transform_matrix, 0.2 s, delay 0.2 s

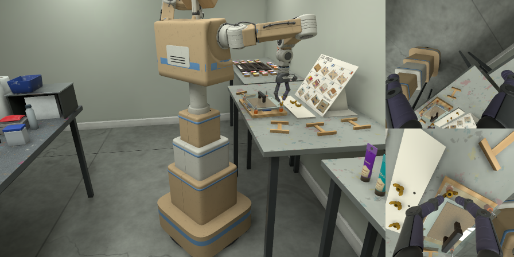R 325 -332 916, 0 0 -100, -99 16 0, 22, tips 0 -20 146, 0 19 147. L 391 429 1130, 0 0 -100, 98 18 0, 126, tips 0 101 127, 0 -103 129. Base. Camera -983 -1182 1412, 57 72 -40, 77 -64 -6
right matrix: -0.155 -0.988 -0.002 0.325 -0.988 0.155 0.000 -0.332 0.000 0.002 -1.000 0.916; gripper: 0.022; thumb: 0.000 -0.020 0.146; index: 0.000 0.019 0.147
left matrix: -0.183 0.983 -0.002 0.391 0.983 0.183 -0.001 0.429 0.000 -0.002 -1.000 1.130; gripper: 0.126; thumb: 0.000 0.101 0.127; index: 0.000 -0.103 0.129
base: 0.000 0.000 0.000

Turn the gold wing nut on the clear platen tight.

right matrix: -0.078 -0.997 0.003 0.325 -0.997 0.078 -0.009 -0.330 0.009 -0.004 -1.000 0.894; gripper: 0.021
left matrix: -0.183 0.983 -0.002 0.389 0.983 0.183 -0.001 0.430 -0.001 -0.002 -1.000 1.130; thumb: 0.000 0.102 0.126
